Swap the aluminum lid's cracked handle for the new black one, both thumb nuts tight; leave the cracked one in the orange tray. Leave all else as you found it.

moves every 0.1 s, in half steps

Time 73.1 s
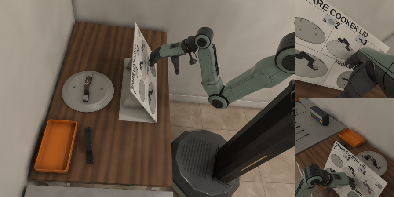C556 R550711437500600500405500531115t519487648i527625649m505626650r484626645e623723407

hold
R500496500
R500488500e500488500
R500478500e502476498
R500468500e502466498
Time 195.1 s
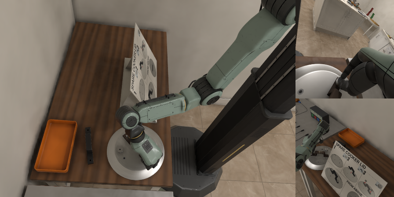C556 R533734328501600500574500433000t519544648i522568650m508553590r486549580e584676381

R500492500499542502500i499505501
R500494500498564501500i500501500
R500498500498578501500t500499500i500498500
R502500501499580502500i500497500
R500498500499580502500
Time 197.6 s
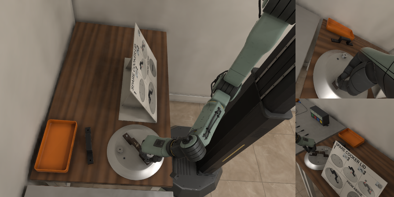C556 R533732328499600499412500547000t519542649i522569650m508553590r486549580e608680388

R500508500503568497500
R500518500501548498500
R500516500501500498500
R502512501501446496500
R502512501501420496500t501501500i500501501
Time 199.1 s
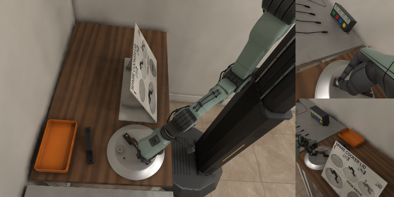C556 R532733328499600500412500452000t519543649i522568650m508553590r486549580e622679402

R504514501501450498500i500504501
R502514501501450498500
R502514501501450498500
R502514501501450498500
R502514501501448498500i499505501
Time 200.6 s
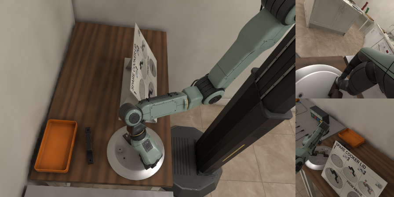C556 R532733328499600499572500430000t520543649i522569650m508553590r486549580e585676381

R502512501501488498500i499506502
hold
Rt499500500
hold
R504510501500504500500i499507502
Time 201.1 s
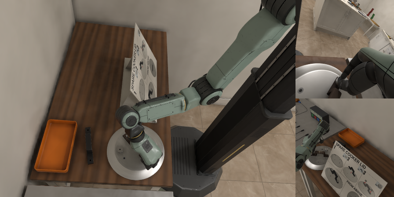C556 R532733328500600500575500434000t520543649i522569650m508553590r486549580e584676380

R502500501500518500500
R502492501500540500500
R500494500500564500500
R500496500499580502500i500497499
R502498501499586502500i501495498
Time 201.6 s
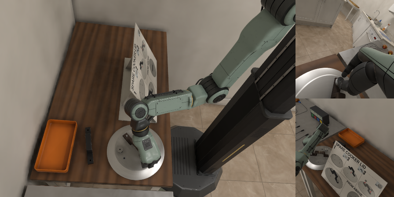C556 R533732328501600501538501407001t519543649i521575652m508553590r486549580e595679386

R502500501498586501500
R500500500497582503500
R498500499499576504500i500499500
R498498499499568502500
R500498500499562502500
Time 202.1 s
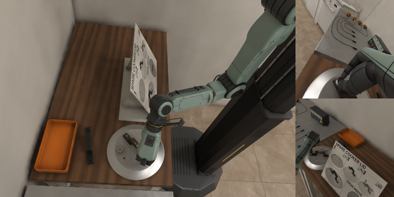C556 R533732328501600501465501406000t519543649i522570650m508553590r486549580e615680395

R500500500499558504500
R500500500499554504500
R500500500499550502500
R501500498499548502500
R502504499499546502500
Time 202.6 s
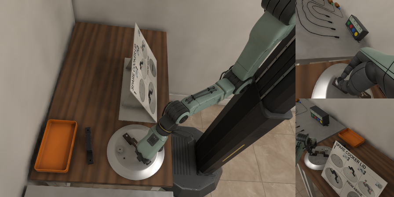C556 R533732328501600500426501432000t519543649i522569650m508553590r486549580e623679401

R502514501500542500500
R500518500500520500500
R501516502502486501500
R501512502500460500500
R501512502501450498500i500501501
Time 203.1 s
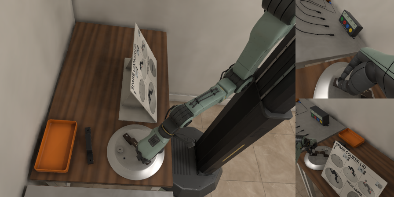C556 R533733328499600500418499443000t520543649i522569650m508553590r486549580e623679402

R501512502502448499500
R501512502502448499500
R501512502501448498500
R501514502501442498500i499502500
R501514502501438498500i499503500
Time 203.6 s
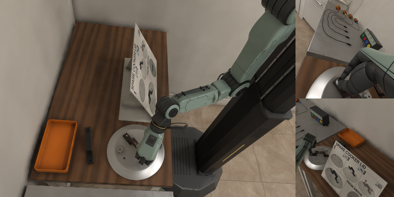C556 R533733328499600499459499409000t520543649i522568650m508553590r486549580e618680396

R501514502502432499500
R502512501502424499500t499499500
R500512500501416496500
R499512502501414496500
R499512502501414498500i499503501
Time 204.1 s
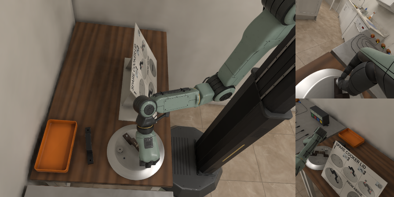C556 R533733328499600499530500404000t520543648i522569650m508553590r486549580e599679388

R500512500502414499500
R500512500502418499500
R499512502501448498500i499504502
hold
hold
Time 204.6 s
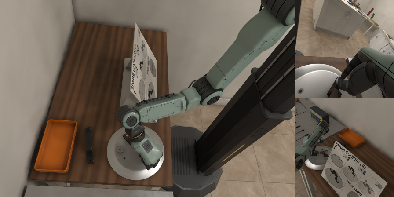C556 R533733328500600500575500434000t520543648i522568650m508553590r486549580e584676381

R499512502500498500500
Rt499499501i499505501
R500510500500500500500t499498501i499507501
R502494501500512500500t499494501i498511501
R502478501500524500500t499489500i498516500
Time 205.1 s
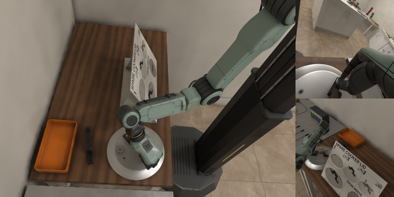C556 R533733328500600500572500431003t519541649i521573651m508553590r486549580e585676381

R500476500500542500500t500488499i498512499
R500484500500560500500t501490499i499507499
R502492501498566501500t501495500i500502500
R500494500498566501500i500499500
R500496500499566502500i500499500
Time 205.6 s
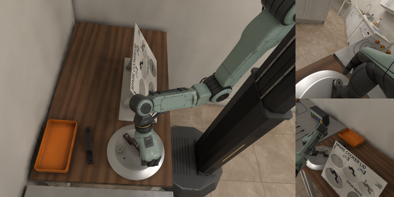C556 R533729328500600500527500404021t519528649i520584650m508553590r486549580e599679388

R500498500499566502500
R500500500499566502500
R500500500499566502500
R500500500498566501500
R500500500498564501500
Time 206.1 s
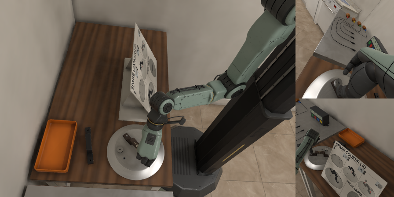C556 R533729328501600500464500407021t519528649i520584650m508553590r486549580e616680395

R500500500499558502500
R500500500501554502500
R500502500499554502500
R501502498499552502500
R502502501499550502500
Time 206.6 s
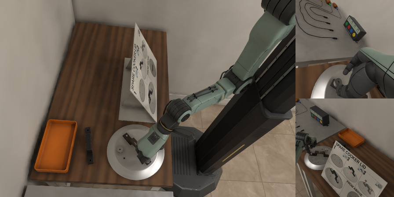C556 R533729328500600500422500438021t519528649i520584650m508553590r486549580e623679401

R500502500499548502500
R501504498500550500500
R501506498500552500500
R500512500502554501500
R500518500502554501500
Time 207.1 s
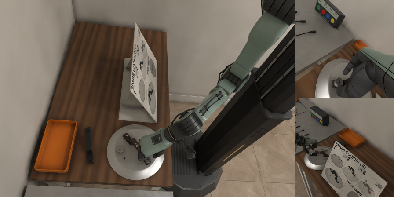C556 R533730328500600500402500482021t519528649i520584650m508553590r486549580e620679402

R501526498500538500500
R501534498501516498500
R499528502501504498500
hold
hold
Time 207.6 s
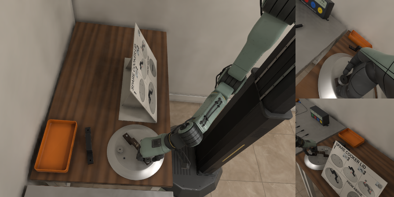C556 R533737328500600500400500500021t519528649i520584650m508553590r486549580e617680400

hold
Rt500502500i500498500
Rt500506500i500495500
Ri500494500
Rt500506500i500494500
Rt500505500i501494500
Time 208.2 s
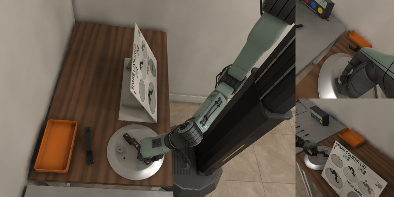C556 R533736328500600500400500500012t519534649i520579650m508553590r486549580e617680400

Rt500505500i500499500
Rt501504499i501494499
Rt501510497i502488497m500500497r500500497
R500500500500498500500t502516495i503482495m500499496r500500496
R501500498500482500500i503482494
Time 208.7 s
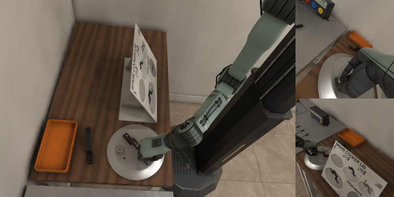C556 R533736328500600500400500498008t519537649i521577651m508552587r486549576e617680400

R501500498500460500500t502517495i503481494m500500496r500500497
R500500500500448500500t502517495m500500496r500500497
R502498501500448500500m500500496r500500497
R502500501498452499500m500500496r500501497
R500500500498454499500m500500496r500501497
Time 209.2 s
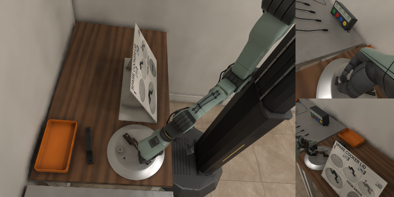C556 R533737328500600500410500457008t519537649i521576650m508552581r486549572e622679403

R500500500500454500500
R500500500499452502500t503517495m500500497r500501497
R500500500498452501500
R500500500500452500500m500501498r500501498
R500500500501450498500
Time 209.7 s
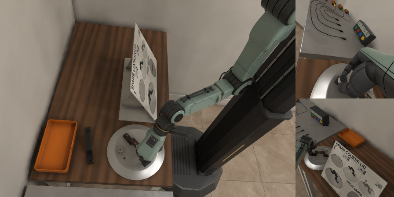C556 R533736328499600500442500419008t518537649i521576650m508553577r486551568e622679399

R500500500501446498500
R500500500500444500500t504517495m500501499r500501499
R500500500500438500500
R500500500501432498500
R500496500501446498500
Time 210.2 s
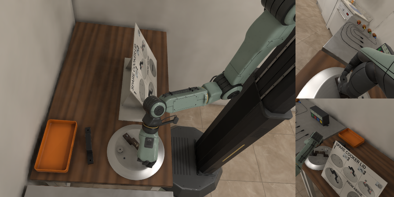C556 R533736328499600500495500400009t519537649i521576650m508554576r486552567e610680392

R500488500501474498500
R502486501
hold
hold
hold
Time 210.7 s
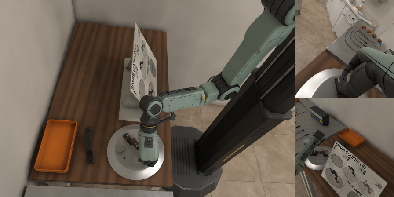C556 R533734328500600500502500400009t519537649i521576650m508554576r486552567e607680391

R504488509
R513476522
R528484541
R539500556
R532520550
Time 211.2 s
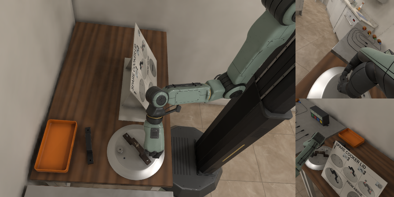C556 R538732337500600500502500400009t520537649i521576650m508554576r486552567e614680394

R520536532
R508540515
R501532502
R500516500
R500504500
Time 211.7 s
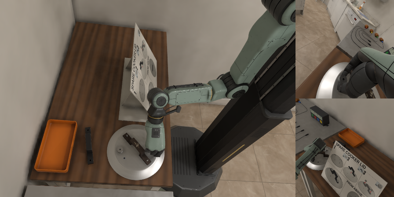C556 R541740341500600500502500400009t520537649i521576650m508554576r486552567e618680395

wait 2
Rt502509498i501491498
Rt500501500i500499500
Rt500499500i500501500
hold
Rt500499500i500501500
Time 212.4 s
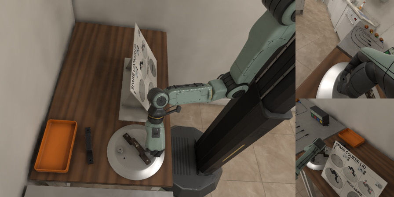C556 R541740341500600500502500400012t519534649i521577650m508554576r486552567e618680395

Ri500501500
Rt500495500i499505500m500500501r500500501
Rt500491499i498510499m500499506r500498505
Rt500490499i498511499m500499507r500497508
Rt500492499i498509499m500500507r500497508
Rt500498500i499505500m500500507r500499506
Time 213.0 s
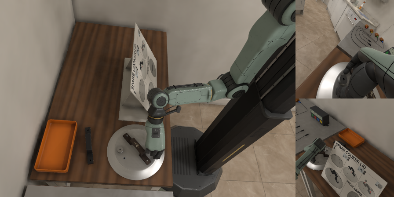C556 R541740341500600500502500400027t519524648i519588649m508553583r486549575e618680395

Rt500502500m500499506r500500504
Rt500503501i500498501m500499505r500500503
Rt500502500i500501500
Rt500508499i501493499m500500499r500500499
Rt501514497i502486498m500500496r500500496
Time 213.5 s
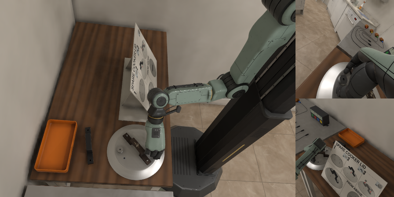C556 R541740341500600500502500400021t519530648i520587649m508552588r486548578e618680395

Rt501516497i502484498
Ri502488498m500500496r500500496
R502488501t500489502i499507501m500500503r500500504
R500466500t499486503i498509502m500500503
R498444499500504500500t499485502i498510502
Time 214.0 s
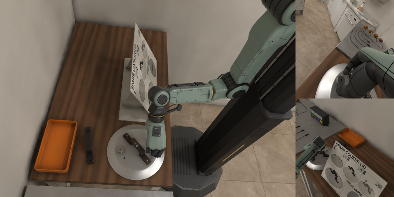C556 R541735341500600500501500400023t519527649i520586650m508552587r486548579e618680395

R492430500500510500500t499495501i499503501m499501502
R481436501500524500500t500501500i500499500
R466458503500542500500
R456480502500552500500m500500501
R454492502500556500500t500501499
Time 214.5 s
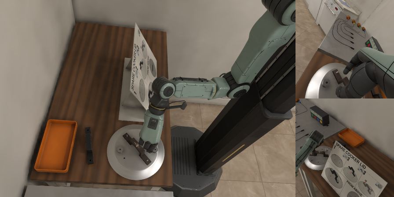C556 R533723341500600500467500405025t519526649i519587650m508552589r486548580e619680395

R454498502500558500500
R454500502499558502500
R456504502501554502500
R462512502501546502500
R473514501499532502500
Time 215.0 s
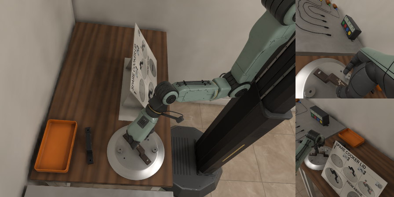C556 R522724342500600500427500432024t519526648i519587650m508552589r486548580e620680396

R488508499499514502500
hold
hold
R499518502
R497538503500502500500
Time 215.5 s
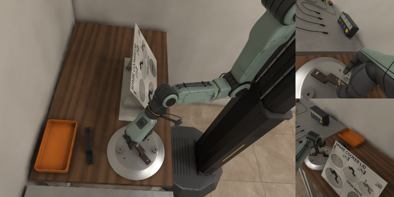C556 R520726342500600500425500434024t519526648i519587650m508552589r486548580e620680396

R499542502
R500532500
R500518500
hold
hold
hold
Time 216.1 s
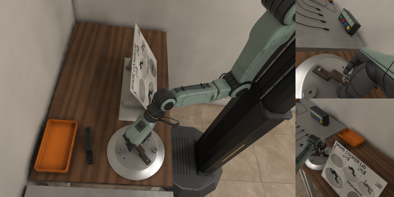C556 R520733342500600500424500435024t519526648i519587650m508552589r486548580e620680396

Rt500502501i500495500
Rt500504501i501493500
Rt500504500i501493499
Rt500506500i501493500
Rt500505500i500494500
